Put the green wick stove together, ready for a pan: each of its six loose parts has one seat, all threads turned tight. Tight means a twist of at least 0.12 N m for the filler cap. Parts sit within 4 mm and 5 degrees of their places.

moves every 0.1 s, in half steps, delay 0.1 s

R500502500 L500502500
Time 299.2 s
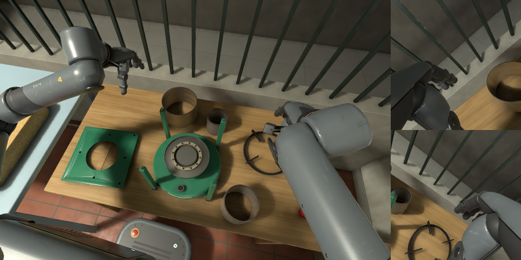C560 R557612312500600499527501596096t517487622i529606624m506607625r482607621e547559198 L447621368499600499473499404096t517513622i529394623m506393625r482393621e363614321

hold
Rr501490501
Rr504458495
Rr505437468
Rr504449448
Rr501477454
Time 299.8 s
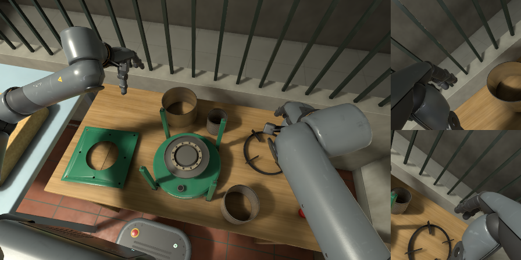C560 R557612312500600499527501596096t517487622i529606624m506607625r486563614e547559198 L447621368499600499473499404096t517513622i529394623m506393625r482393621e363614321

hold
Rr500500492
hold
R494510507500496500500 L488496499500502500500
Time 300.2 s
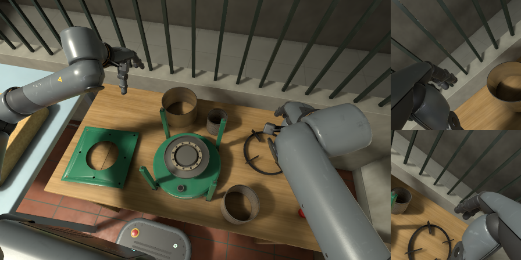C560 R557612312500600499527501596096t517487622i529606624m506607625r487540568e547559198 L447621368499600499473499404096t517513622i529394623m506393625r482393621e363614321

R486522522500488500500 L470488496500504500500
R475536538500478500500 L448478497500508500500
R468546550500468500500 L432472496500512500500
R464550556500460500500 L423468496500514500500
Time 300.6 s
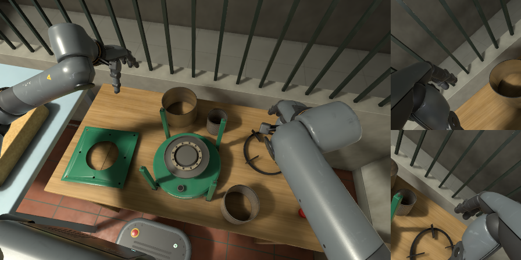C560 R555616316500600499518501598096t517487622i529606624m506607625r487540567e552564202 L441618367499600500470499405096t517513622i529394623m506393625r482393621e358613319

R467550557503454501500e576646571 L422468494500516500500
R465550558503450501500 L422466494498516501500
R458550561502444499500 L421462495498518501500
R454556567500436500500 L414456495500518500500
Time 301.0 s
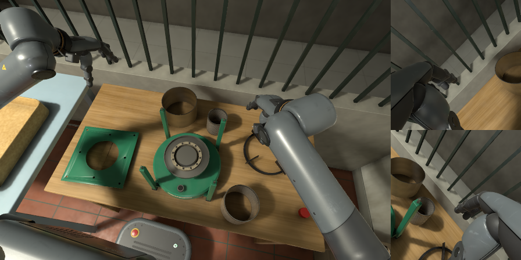C560 R547627329500600499485501599096t517487622i529606623m506607625r487540567e568592218 L425611366499600500459499409096t517513622i529394623m506393625r482393621e345611311

R452562573500430500500 L423456496500514500500
R450564573501428502500 L447464496498508501500
R452568573503428501500 L472478497498504501500
R452574573503428501500 L489492501
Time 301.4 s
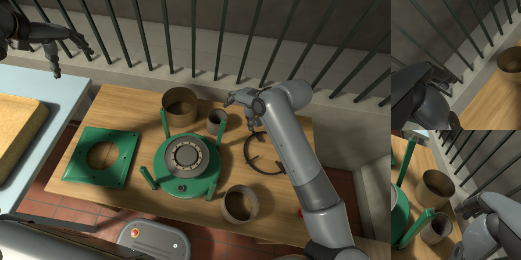C560 R537640344500600499438501579096t517487622i529606623m506607625r487540567e566612242 L409601365500600499450499413096t517513622i529394623m506393625r482393621e337608304

R454578567502434499500
R459580560502444499500
R472574544502458499500
R485558525502474499500
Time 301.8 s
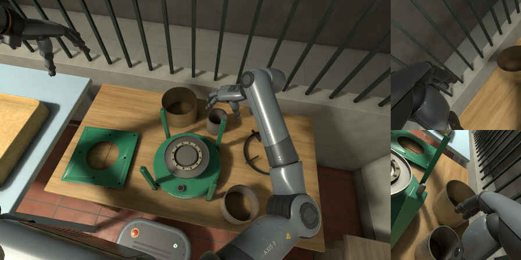C560 R527656359499600499408500540096t517487622i529606623m506607625r487540567e554621265 L408600365499600499449499414096t517513622i529394623m506393625r482393621e337607304

R494536511502486499500 L501500497
R499516503
hold
hold
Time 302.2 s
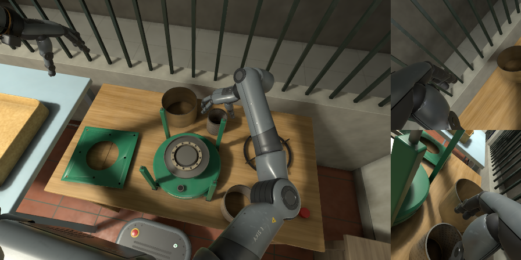C560 R525664362499600499404499527096t517487622i529606623m506607625r487540567e548623272 L408600365499600499449499414096t517513622i529394623m506393625r482393621e337607304

hold
hold
R502502499
R502504499 L500504500
hold
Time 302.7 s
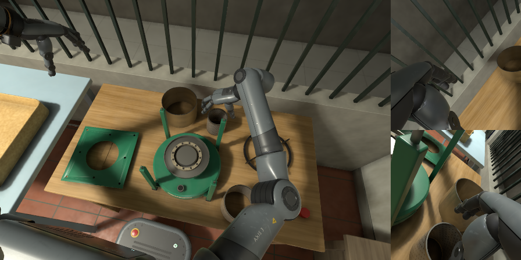C560 R525664362499600499404500527096t517487622i529606623m506607625r487540567e549623272 L408600365499600499449499414096t517513622i529394623m506393625r482393621e337607304

hold
hold
R503518503499498498500
R506536504
R503544503499498498500
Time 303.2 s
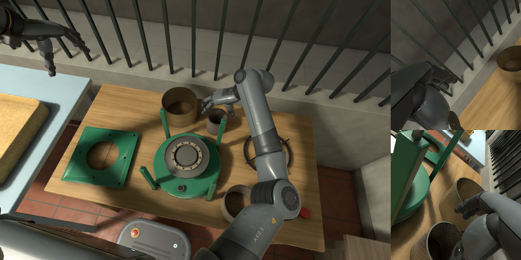C560 R525666362500600499404500527096t517487622i529606623m506607625r487540567e548623272 L408600365499600499449499414096t517513622i529394623m506393625r482393621e337607304

R503542501
R502534499
R500526500
R498514501
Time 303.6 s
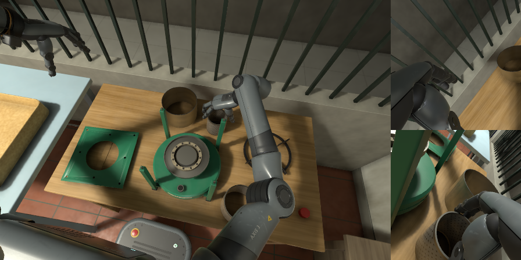C560 R526674362501600499403501526096t517487622i529606623m506607625r487540567e546626273 L408600365499600499449499414096t517513622i529394623m506393625r482393621e337607304

hold
hold
Rt500505502i499495502m500494500
Rt500511502i499489501m500489500
Rt500511501i499489501m500488500
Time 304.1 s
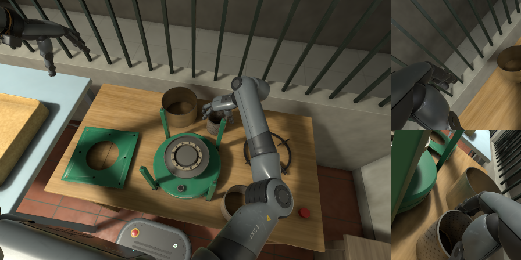C560 R526676363501600499403501526096t517488622i529605624m506606625r487540567e546627273 L408600365499600499449499414096t517513622i529394623m506393625r482393621e337607304

Rt500510500i499489500m500488500
Rt500505501i500499500m500498500
Rt500515502i500495501m500494500r500500498
Rt501528501i499490502m500489500r500500497
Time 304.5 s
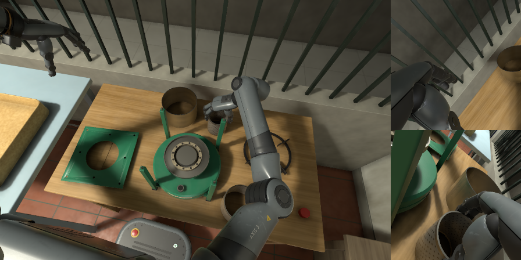C560 R526676363501600499403501526079t517498623i528593625m506594625r487540567e546627273 L408600365499600499449499414096t517513622i529394623m506393625r482393621e337607304

Rt501530499i499486501m500486499r500500497
R500496500t501529499i499484501m500483499r500500497
R500482500r500500497
R500464500t502528498r500500497
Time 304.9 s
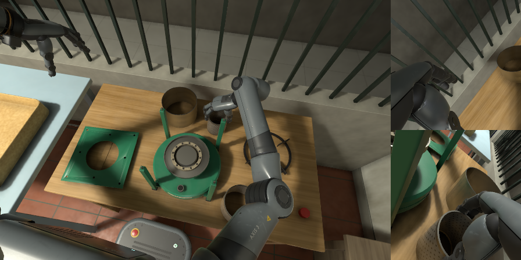C560 R526676362501600499403501526075t516503624i528594625m506595625r487540563e546627273 L408600365499600499449499414096t517513622i529394623m506393625r482393621e337607304

R499452498r500500497
R499454498
R500464500t503528499r500501497
R500478500
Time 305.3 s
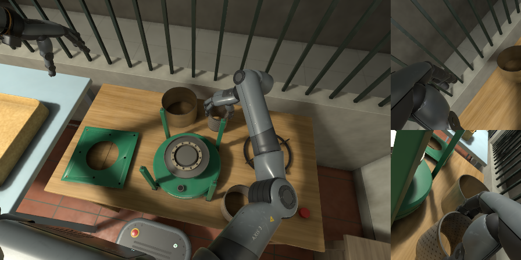C560 R526666362501600499403501526075t516502624i528593625m506594625r487540560e547624272 L408600365499600499449499414096t517513622i529394623m506393625r482393621e337607304

hold
Rt502529499r500501499
hold
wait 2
R495482504
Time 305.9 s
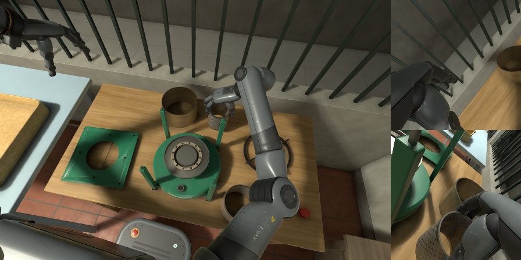C560 R526663362501600499403501526075t517502624i528593625m506594625r487542557e548623273 L408600365499600499449499414096t517513622i529394623m506393625r482393621e337607304

R489462509500498500500
R475440512500494500500e491466519
R461426511500492500500
R450418501500490500500
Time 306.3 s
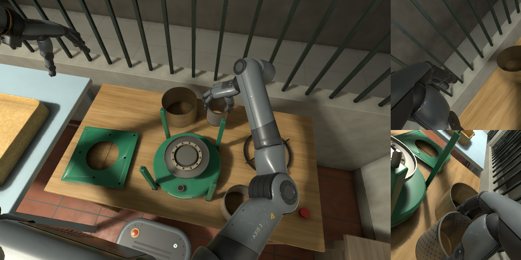C560 R523656364501600499403501524075t517502624i528593625m506594625r487542557e546619275 L408600365499600499449499414096t517513622i529394623m506393625r482393621e337607304

R440422488500490500500
R436428470503488501500
R435436455501488502500
R439448440500488500500
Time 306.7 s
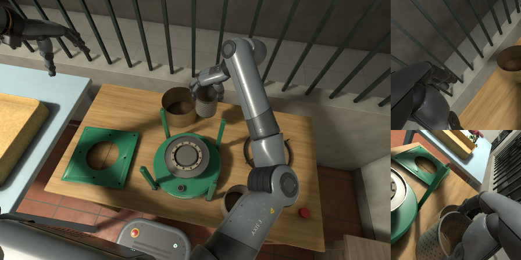C560 R511639362501600500401501516075t517502624i528593625m506594625r487542557e546613278 L408600365499600499449499414096t517513622i529394623m506393625r482393621e337607304

R443458429500486500500e525496473
R447468419501486502500
R455476411501486502500
R467486403498488501500
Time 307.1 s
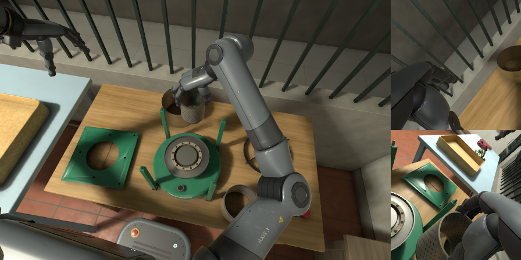C560 R498628348501600501400501507075t517502624i528593625m506594625r487542557e551613272 L408600365499600499449499414096t517513622i529394623m506393625r482393621e337607304

R477494401498488501500
R489506399499488503500
R502520403499490503500e538508430
R511542427498494501500
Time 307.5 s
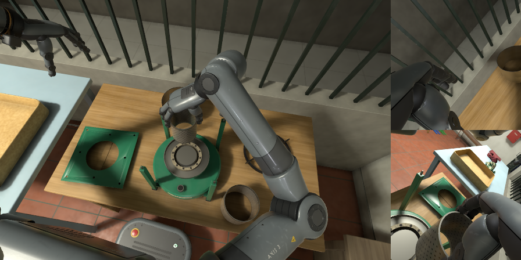C560 R492626326500600501400500497075t517502624i528593625m506594625r487542557e558615262 L408600365500600499449499414096t517513622i529394623m506393625r482393621e337607304

R514560454498496501500
R510558478498496501500
R504544494
R500524500
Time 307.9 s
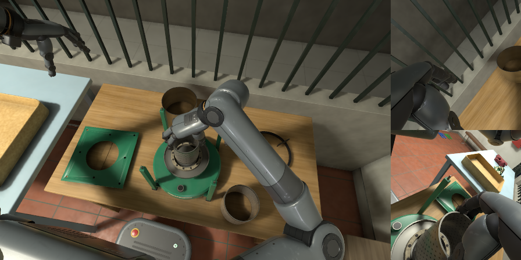C560 R494637315499600501400499493075t517502624i528593625m506594625r487542557e563619250 L408600365500600499449499414096t517513622i529394623m506393625r482393621e337607304

R500508500
hold
hold
R499510503
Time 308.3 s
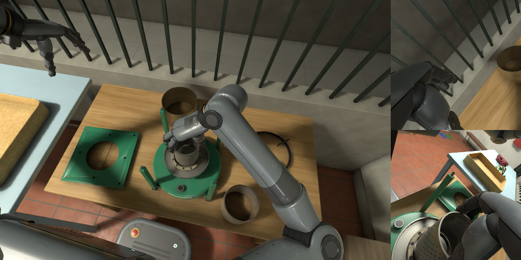C560 R494639315500600501400500493075t517502624i528593625m506594625r487542557e563620249 L408600365499600499449499414096t517513622i529394623m506393625r482393621e337607304

R497518503
R497520503
R499520503
R500520500
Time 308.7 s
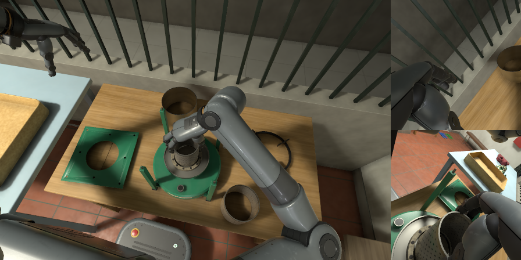C560 R494642315500600501400500493075t517502624i528593625m506594625r487542557e562621249 L408600365499600499449499414096t517513622i529394623m506393625r482393621e337607304

R500518500
R500512500
hold
hold
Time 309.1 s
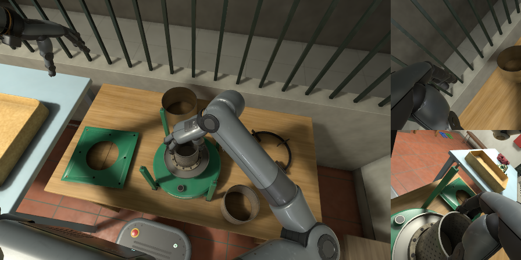C560 R494645315499600501400499493075t517502624i528593625m506594625r487542557e562623248 L408600365499600499449499414096t517513622i529394623m506393625r482393621e337607304

Rt501515501i500493501m500492500
R500500500t499500500i500499500m500499500
Rt500499500i500501500m500501500
R500500500t500499500i500502500m500502500
Rt500499500i500502500m500502500
R500498500t500498500i500503500m500503500
R501482497t500493500i501506500m500507500r500499504
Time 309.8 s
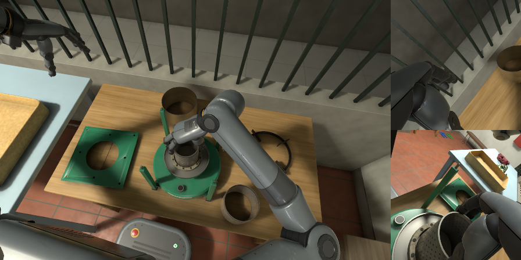C560 R494645315500600501400500493080t516499624i528595625m506596625r487542557e562622248 L408600365499600499449499414096t517513622i529394623m506393625r482393621e337607304

R502464499i501506500m500506500r500498506
R504450500t501495499r500498506
R513444500501502502500r500499505
R546454499500508504500t500498500i500501500r500500504
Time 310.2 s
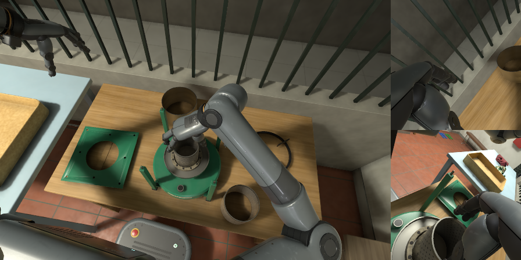C560 R494638315500600501400500493093t517492623i529601625m506603625r487540562e563620250 L408600365499600499449499414096t517513622i529394623m506393625r482393621e337607304

R582470497499514507500e521476451
R605494489498518510500i500502499
R613512477497520512500
R611522464498522514500
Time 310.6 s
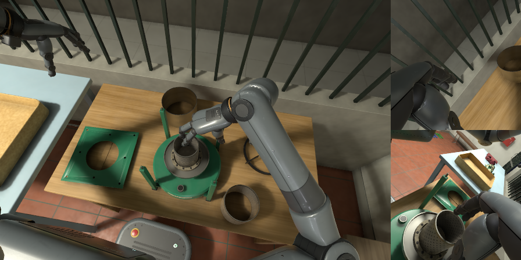C560 R510631315494600501400494503096t517490623i529602625m506603625r487540566e566616240 L408600365500600499449499414096t517513622i529394623m506393625r482393621e337608304

R605528456500524513500
R596534445500524513500
R586538434500524513500t500504501i500497501m500499500e488526398
R577542423500526515500t500510501i499491501m500493500e476554399
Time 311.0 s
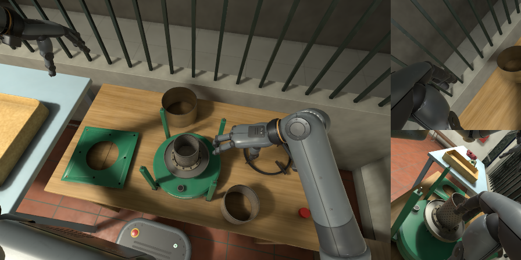C560 R532636305484599503403483520096t517491623i529602624m506603625r487540566e568613217 L408600365500600499449499414096t517513622i529394623m506393625r482393621e337608304

R571548415502526514500t500514500i499487500m500489499
R559554407501524513500t500511500m500489500
R549558405501522511500t500509500i499491500m500488500
R536564411502518510500t500511500i499489500m500488500
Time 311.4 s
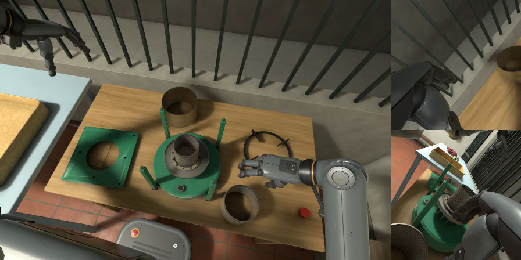C560 R547645288474596509411472537071t517504624i527590625m506593624r487540566e561626195 L408600365500600499449499414096t517513622i529394623m506393625r482393621e337607304

R524566423502514508500t500513500i499489500m500488500e446534430
R513558448501510506500i499490500m500488500
R506546471500506504500t500509500i499489500m500488500
R501528488t500508500i499494500m500495500
